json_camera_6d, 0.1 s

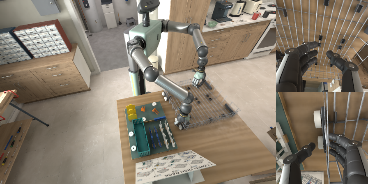R 353 269 1012, 10 70 70, 97 -23 9, 33, tips 0 -26 145, 23 25 147, 0 25 146, -23 24 147. L 551 -60 1119, 16 79 59, 94 -30 15, 21, tips 0 20 145, 23 -19 146, 0 -18 146, -23 -18 147. Base. Camera 1014, -10 -66 -75
{"right": {"position": [0.353, 0.269, 1.012], "rotation": [-0.228, -0.672, 0.704, 0.968, -0.232, 0.093], "gripper": 0.033, "thumb": [0.000, -0.026, 0.145], "index": [0.023, 0.025, 0.147], "middle": [0.000, 0.025, 0.146], "ring": [-0.023, 0.024, 0.147]}, "left": {"position": [0.551, -0.060, 1.119], "rotation": [-0.293, -0.537, 0.791, 0.943, -0.300, 0.145], "gripper": 0.021, "thumb": [0.000, 0.020, 0.145], "index": [0.023, -0.019, 0.146], "middle": [0.000, -0.018, 0.146], "ring": [-0.023, -0.018, 0.147]}, "base": [0.000, 0.000, 0.000]}

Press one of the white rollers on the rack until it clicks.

{"right": {"position": [0.355, 0.282, 1.021], "rotation": [-0.228, -0.669, 0.707, 0.968, -0.233, 0.091], "gripper": 0.033, "thumb": [0.000, -0.026, 0.145], "index": [0.023, 0.025, 0.147], "middle": [0.000, 0.024, 0.147], "ring": [-0.023, 0.025, 0.147]}, "left": {"position": [0.551, -0.060, 1.119], "rotation": [-0.293, -0.537, 0.791, 0.943, -0.301, 0.145], "gripper": 0.021, "thumb": [0.000, 0.020, 0.145], "index": [0.023, -0.019, 0.146], "middle": [0.000, -0.019, 0.146], "ring": [-0.023, -0.018, 0.147]}, "base": [0.000, 0.000, 0.000]}
